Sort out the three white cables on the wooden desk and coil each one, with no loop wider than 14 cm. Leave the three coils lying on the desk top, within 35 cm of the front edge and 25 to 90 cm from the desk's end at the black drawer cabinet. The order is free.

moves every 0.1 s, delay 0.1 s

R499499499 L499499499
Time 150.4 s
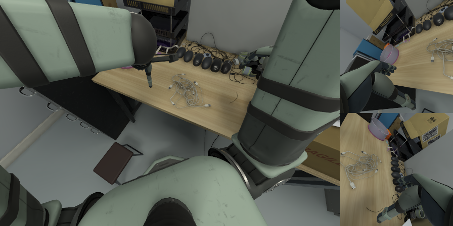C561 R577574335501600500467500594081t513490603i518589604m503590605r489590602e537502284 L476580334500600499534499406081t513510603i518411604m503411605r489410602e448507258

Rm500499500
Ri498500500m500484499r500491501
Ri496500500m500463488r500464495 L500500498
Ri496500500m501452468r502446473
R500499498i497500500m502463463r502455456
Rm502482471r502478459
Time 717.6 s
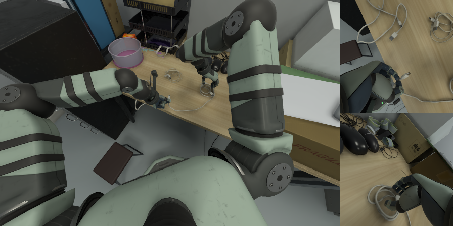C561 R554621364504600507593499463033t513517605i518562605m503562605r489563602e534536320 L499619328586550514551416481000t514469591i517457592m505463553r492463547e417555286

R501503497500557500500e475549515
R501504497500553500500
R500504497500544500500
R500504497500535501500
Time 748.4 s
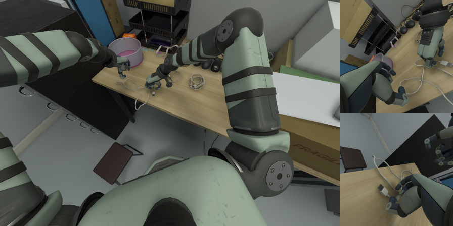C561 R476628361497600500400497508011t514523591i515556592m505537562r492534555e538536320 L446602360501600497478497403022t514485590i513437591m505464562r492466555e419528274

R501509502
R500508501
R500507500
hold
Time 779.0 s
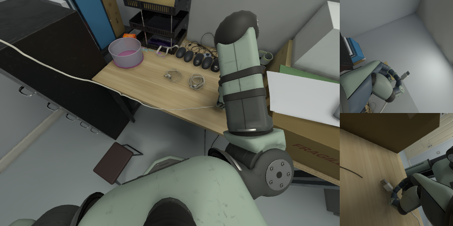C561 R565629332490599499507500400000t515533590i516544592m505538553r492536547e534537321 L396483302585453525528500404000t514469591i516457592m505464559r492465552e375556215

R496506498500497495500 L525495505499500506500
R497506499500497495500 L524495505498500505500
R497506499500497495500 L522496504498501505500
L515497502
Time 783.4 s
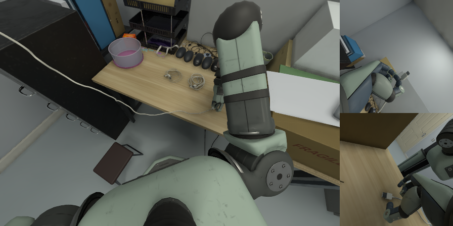C561 R559625331500600499485499401030t513510591i513569591m505537562r492534555e536531317 L409481305589462525527500404000t514469591i516457592m505464559r492465552e376551219

hold
hold
hold
hold
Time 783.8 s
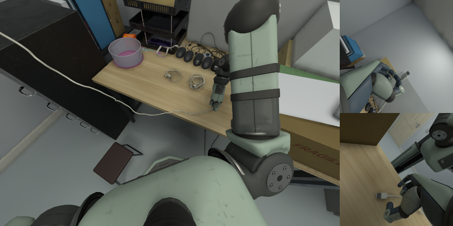C561 R557623330500600499475499403030t513510591i513569591m505537562r492534555e539528316 L409481305589462525527500404000t514469591i516457592m505464559r492465552e376551219

hold
hold
hold
hold
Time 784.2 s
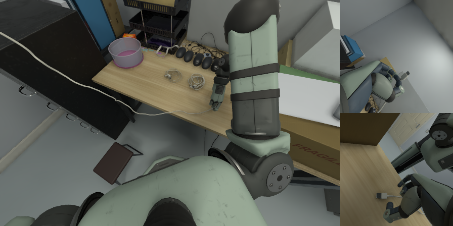C561 R557623330500600499475499403031t513510591i513569592m505537562r492534555e539528316 L409481305589462525527500404000t514469591i516457592m505464559r492465552e376551219

Rt500500501i500501502
Rt501497506i500505508m499500510r500499505
Rt501490511i502513512m499508527r499502522
Rt499483511i503516510m498532540r498524543
Rt499483507i504512506m499550533r497547542
Rt500489503i503505502m499546517r499549526
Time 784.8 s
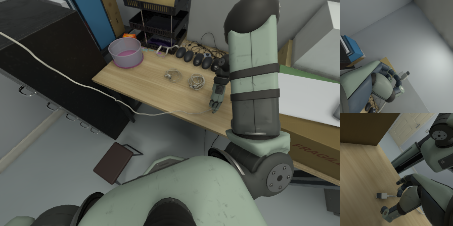C561 R557623330500600499475499403067t513495603i515586604m504562602r490551596e539528316 L409481305589462525527500404000t514469591i516457592m505464559r492465552e376551219

Rt500496500i502502500m500527503r500536507
Rt500498500i501502500m500510499r500518499
Rr500509499
hold
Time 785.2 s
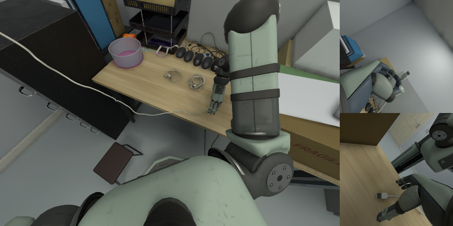C561 R557623330500600499475499403081t513489603i517588604m504589605r490588603e539528316 L409481305589462525527500404000t514469591i516457592m505464559r492465552e376551219

hold
R493500495500505499500t499503501i500494501m500496500r500497499
R486500490499510497500t499507501i500490501m500493500r500493500
R483499489498512496500t500510501i500488501m500490500r500490500
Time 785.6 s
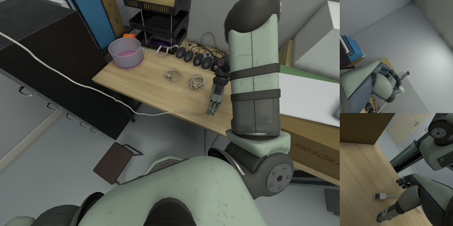C561 R555623329501600499470500405081t513490604i517586605m504587605r490588602e539528316 L409481305589462525527500404000t514469591i516457592m505464559r492465552e376551219

R485499490498512497500t500511500i500489500m500489500r500490500
R488500492498511497500t500511500i500495500m500489500r500489500
R491501494499511497500t500505500i500495500m500495500r500495500
R493501495499508498500t500505500i500496500m500495500r500496500
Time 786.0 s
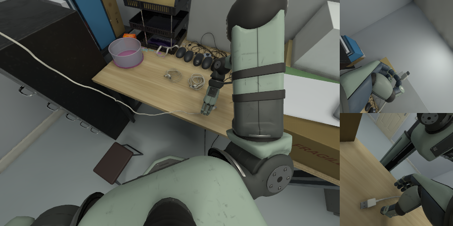C561 R549623325507600496452499412057t512504604i517574605m504574605r490574602e538525313 L409481305589462525527500404000t514469591i516457592m505464559r492465552e376551219

R495501496500505499500t500505500m500499500r500497500
R496502497500503500500t500513500i500493500m500497500
R497503497500502501500t500502500i500499500 Lt501494497
R498504498500502501500i500501500 Lt501493496i501506496m500500499r500500499
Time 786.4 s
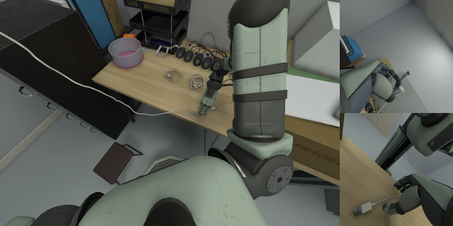C561 R546624324507600495447499415045t513513605i517568605m504571605r490572602e538525313 L409481305589462525527500404000t514469591i516457592m505464559r492465552e376551219

R499504499500502500500 Lt501492496i501507496
R500502499
Lt501491495i501508495m500499499r500500499
Lt501490495
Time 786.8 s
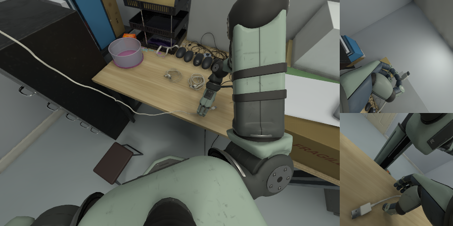C561 R546625323507600495446499416050t513509604i517571605m504571605r490571602e538525314 L409481305589462525527500404000t515469591i518458592m505464558r492465551e376551219

Lt501490494i500509494m500499498r500500498
Lt500492496i500507496m500500498
Lm500500498r500500498
Lt501492495i501507495m500500498r500499498
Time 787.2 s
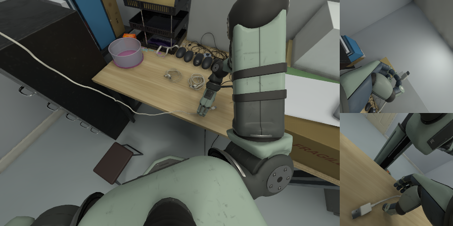C561 R546625323507600495446499416050t512509604i517571605m504571605r490571602e538525314 L409481305589462525527500404000t514469591i517458592m505463556r492465549e376551219

Lt501491495i501508495m500500498
hold
Lr500499499
Lt502490494i502508494m500499499
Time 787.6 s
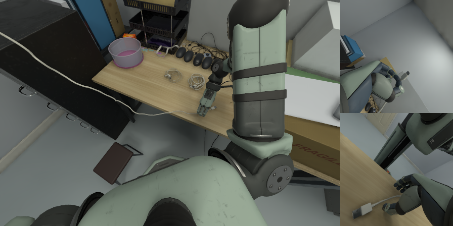C561 R546625324507600495446499416050t512509604i517571605m504571605r490571602e538525314 L409481305589462525527500404000t514469591i516458592m505463554r492464548e376551219

Li502509494
R501500499
Re501500503 L502500499t502489494e499499500
R501501499 Le499498498
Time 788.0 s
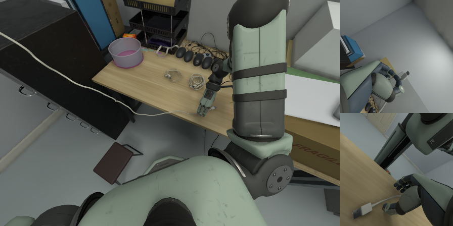C561 R546625323507600495446499416050t512509604i517571605m504571605r490571602e538525314 L409481305589462525527500404000t514469591i516458592m505462553r492464547e376552219

Re501498506 L501500499i502510493e499497497
Re500498506 Le499496496
Re500497507 Lt502488493e499494495
Re499497508 Le499493494
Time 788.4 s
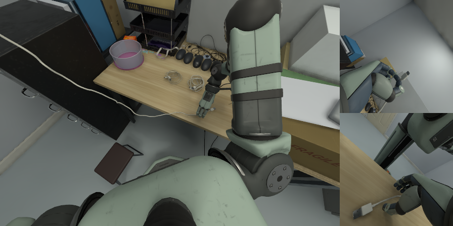C561 R546630323507600495446499416050t512509604i517571605m504571605r490571602e538528316 L409486305589462525527500404000t514469591i516458592m505462553r492464547e375554216

Re499497509 Le498492493
Re500496510 Li502511492e499491493
Re501496510 L501500500t502487492e499490492
Re501497510 Le499489492
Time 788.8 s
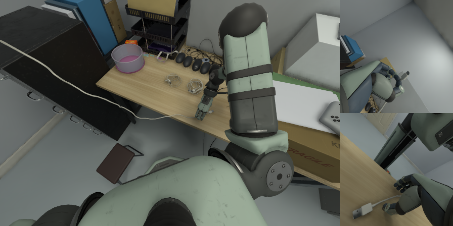C561 R546639323507600494446499416050t513509604i517571605m504571605r490571602e538535320 L409494305589462525527500404000t514469591i516458592m505462553r492464547e375559213

Re501497509 Le500488491
Re501497508 Lt502486492i502512491e500488492
Re501497508 Le500488493
Re501497508 Le500487492
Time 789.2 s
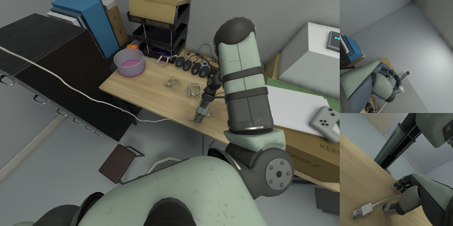C561 R546647324507600495446499416050t513509604i517571605m504571605r490571602e538542323 L409503305589462525527500404000t514469591i516458592m505462553r492464547e375562209

R500500499e502497508 L501500499500500501500t502486491e501485492
Re502497507 L501500499e501485492
R501499499e502498506 Le501485493
Re502498505 Le501485494
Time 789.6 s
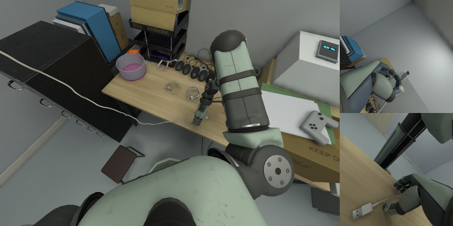C561 R546657323507600494446499416050t513509604i517571605m504571605r490571602e539549326 L409512305589462525527500404000t514469591i516458592m505462553r492464547e375566205

Re502498505 Le501487495
Re502499504 Le501489497
Re502499503 L501499500e500490498
R501499499e502499502 Le500491498
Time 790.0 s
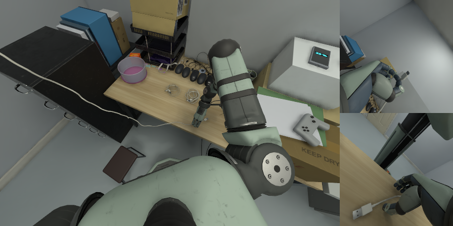C561 R546663324507600495446499416050t513509604i517571605m504571605r490571602e540555328 L409518305589462525527500404000t514468591i516458592m505462553r492464547e376568203

hold
R501499499e501500501 L502499499e500496500
hold
hold
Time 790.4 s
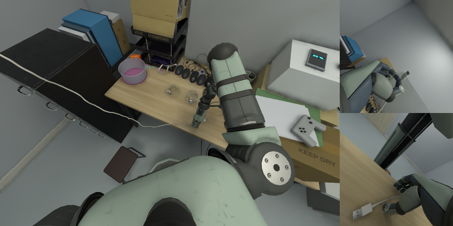C561 R546666323507600495446499416050t513509604i517571605m504571605r490571602e540557328 L409521305589462525527500404000t514468591i516458592m505462553r492464547e376568202

hold
hold
R501500498500493501500
R502502496500488501500
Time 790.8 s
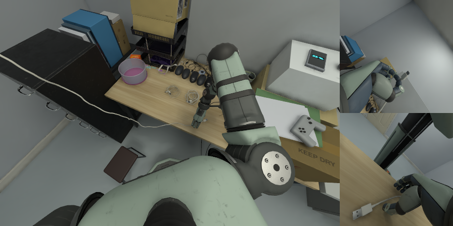C561 R546666323507600495449499414050t513509604i517571605m504571605r490571602e539557328 L409521305589462525527500404000t514468591i516458592m505462553r492464547e376568202

R501504497500490500500
R501506498
R501506499 L502500499
R501506500500501500500
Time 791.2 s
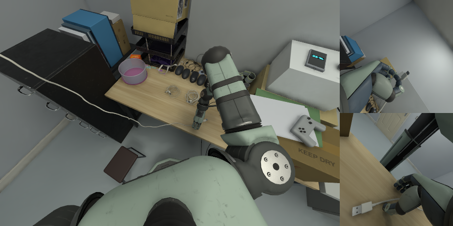C561 R547668322507600495457499410050t513509604i517571605m504571605r490571602e536559328 L409521305589462525527500404000t514468591i516458592m505462553r492464547e376568202

R502503502500509500500 L502502500
R502501503500519500500 L501505502
R503500505500528500500 L502507503
R503499505500534500500 L502508503
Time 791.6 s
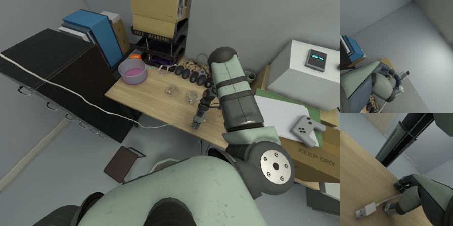C561 R547669324506600494436499423050t513509604i517571605m504571605r490571602e546560329 L409524306589462525527500404000t514468591i516458592m505462553r492464547e376568202

R503499506500539500500 L502509503
R502499507500542500500 L502510503
R502499507500544500500 L501511504
R502499507501544501500 L501511504
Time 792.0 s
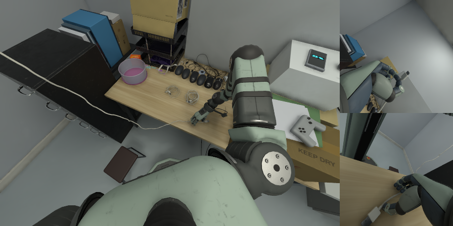C561 R547669326503600491406499466050t512508604i517571605m504571605r490571602e559558328 L409527308589462525527500404000t514468591i516458592m505462553r492464547e376568203

R502500506501545500500 L501512504
R502500505500545500500 L501512504
R501499505500544500500 L500512504
R501499505500544500500 L500513504500501500500
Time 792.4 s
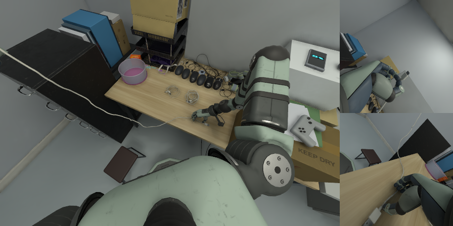C561 R547669329496600492405499532050t512508604i517571605m504571605r490571602e573557324 L409533310589462525527500404000t514468591i516458592m505462553r492464547e375569204

R501499505500544500500 L501512504
R501500504500544500500 L501512504
R501500504500544499500 L501512504
R502500503500543499500 L501511504500501501500
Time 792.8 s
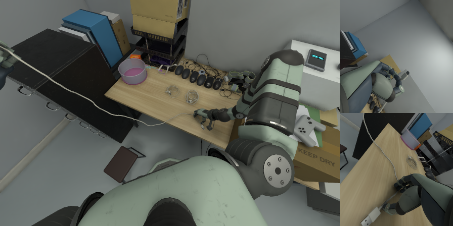C561 R547669332492600496451499587050t512508604i517571605m504571605r490571602e582558320 L409539312589462524526500403000t514468591i516458592m505462553r492464547e375569206

R502500502501538500500m499500500 L501510503
R501500501501531500500 L501509503
R501500501500524499500e489499505 L501506502
R501500500500520500500 L501505502
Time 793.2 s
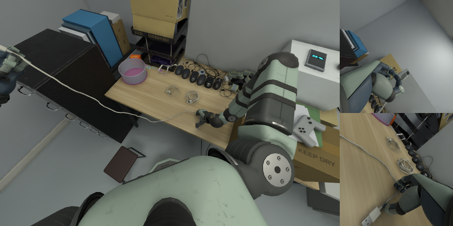C561 R547669333492600501497499600050t512508604i517571605m503571605r490571602e580559322 L409543314590463523525500403000t514468591i516458592m505462553r492464547e375569207

R501500500500516500500 L501504501
R501500499500513500500 L501503501
R502500499499511500500 L501502500
R502500499500510500500 L501502500
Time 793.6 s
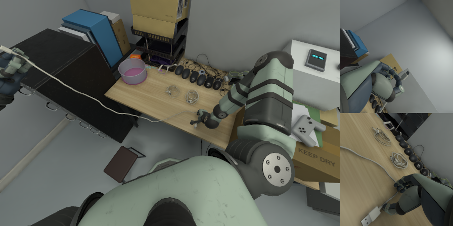C561 R547669333492600502518499598050t512508604i517571605m503571605r490571602e578560323 L409545315590463523525500403000t514468591i516458592m505462553r492464547e375570208

R502500499500509500500 L502502500
R501500500500509500500 L501502500
R502500501500510500500 L501503500500501500500
R502500500500511500500 L501503501
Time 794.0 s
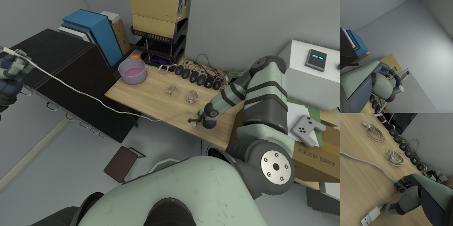C561 R547669333492600504532499595050t512508604i517571605m503570605r490571602e577565324 L409546315590463523525500403000t514468591i516458592m505462553r492464547e374570209

R501500500499513499500 L501504501
R501501500499515499500 L501504501
R502501499500517500500e467508510 L501505501
R502501499500519500500e463502509 L502506502
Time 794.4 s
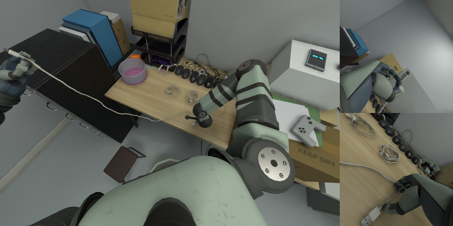C561 R548669333493600505551499586050t512508604i517571605m503571605r490571602e566570328 L409548316590462522524500403000t514468591i516458592m505462553r492464547e374570210

R502501499499525499500m500500501e453495508 L502508502500501501500
R503501499499533499500e451491505 L501510503
R504501499499540499500e454485501 L501511504
R504501499499541500500e467486499 L502511504
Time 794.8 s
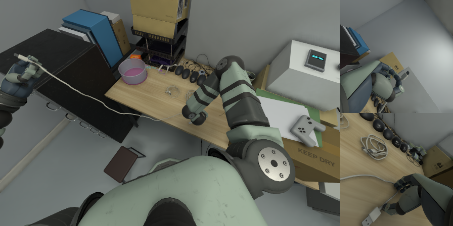C561 R548669334497600508584498555050t512508604i517571605m504571605r490571602e547567330 L409553318590463521523500403000t514468591i516458592m505462553r492464547e374571212

R502501499499527500500e484492499 L503507503
Rm499500500
hold
R502501498500500501500m498500500
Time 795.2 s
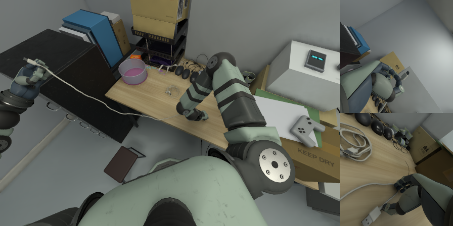C561 R549669334499600508594498534050t513508604i517571605m504571605r490571602e542565329 L409555318590463522523500403000t514468591i516458592m505462553r492464547e374571213

hold
R501501499
hold
hold
R502502500500518500500e498499500 L502505501500501501500
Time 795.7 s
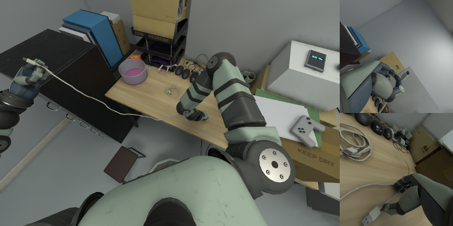C561 R549669334499600508594499533050t513508604i517571605m503571605r490571602e542565329 L409555318590463522523500403000t514468591i516458592m505462553r492464547e374571213

R503502500500536500500e494500499 L502511504
R503502500499544500500 L501514506499501500500
R502502499499545501500 L502514506500501500500
R503501499500545501500 L503514505500501501500
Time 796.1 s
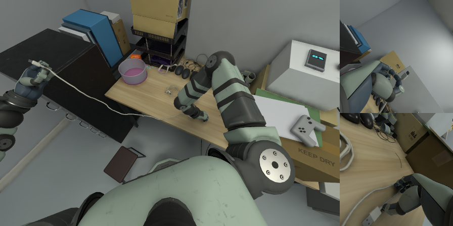C561 R550669334504600508599498484050t512508604i517571605m503571605r490571602e543565330 L409559320591463521522500402000t514468591i516458592m505462553r492464547e374572216

R503501498500546501500e512505501 L503513505500501501500
R502501498500546501500 L502514505
R501501499500545501500 L501514505500501501500
R502501499500545501500 L501514505
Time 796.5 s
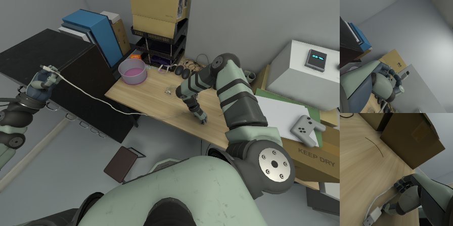C561 R550669333508600505568498426050t512508604i517571605m503571605r490571602e550568330 L409566323591464519521500402000t514468591i516458592m505462553r492464547e374573220

R502501499500545501500t501499500 L502513505500501500500
R502501499500545501500 L503513505500501500500
R502500499500545501500m500500501 L502514505500501501500
R501500499501545501500 L502513504
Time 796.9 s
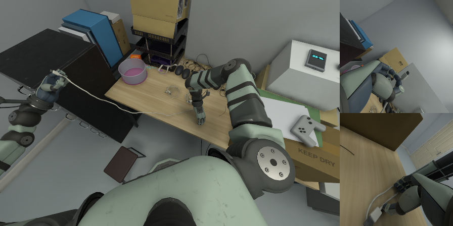C561 R550669332509600500516498401050t512508604i517571605m503571605r490571602e560571329 L409571325592465518520500402000t514468591i516458592m505462553r492464547e374575223

R501500499501544500500 L501513504
R501500500501538500500 L501511504500501500500
R500500500500532501500e536513483 L501509503
R499500500501524501500 L501507503
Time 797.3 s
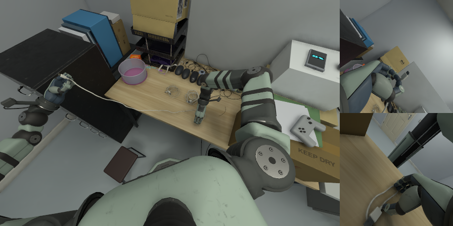C561 R550669332507600494451499413050t513508604i517571605m503571606r490571602e582576321 L409577327592465517518500402000t514468591i517458592m505462553r492464547e374577228

R500500499501517500500m500500499 L500505502
R501500500501510500500 L500503500
hold
Rt500500501
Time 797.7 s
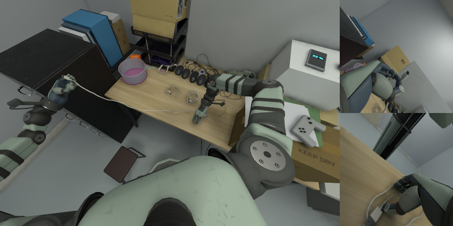C561 R550669332506600494433499426051t513508604i517571605m503571605r490571602e589583316 L409579328592465517518500402000t514468591i517458592m505462553r492464547e374578229

hold
hold
R501500499500492500500t500499500 L505503500
R501500499500485500500t500503499i500497500m500499500r500496500 L509506500
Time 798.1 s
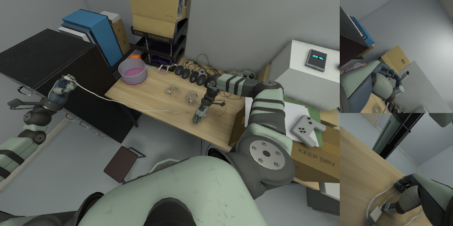C561 R550669332506600494433499426050t513508605i517571605m503571605r490571602e589583316 L410579328592465517518500402000t514468591i516458592m505462553r492464547e374578229

R500499500500482500500t500509499i500494500m500497500r500494500 L510508500
R500499500500481500500t501516498i500491499m500495499e476492515 L509508500
R500498499500480500500t500512499i500492500m500495500r500494500e474487515 L510508500e501507504
R500497499500480500500t500506499i500494500m500495500r500493500e474485514 L509508500
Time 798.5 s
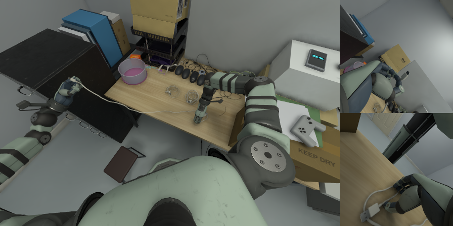C561 R550669332507600495456499410035t513518604i517564605m503567605r490566602e579580322 L414583329592465517518500402000t514468591i517458592m505462553r492464547e375580230

R501495499500482500500t499489501i500506501m500503501r500504500 L506504499
R501493500500484500500t499487501i500509500m500506500r500508500e480486508 L503501499500500501500
R501490499500486500500m500506500e483483508 L501499499i502513491
R500485499500487500500e485480506
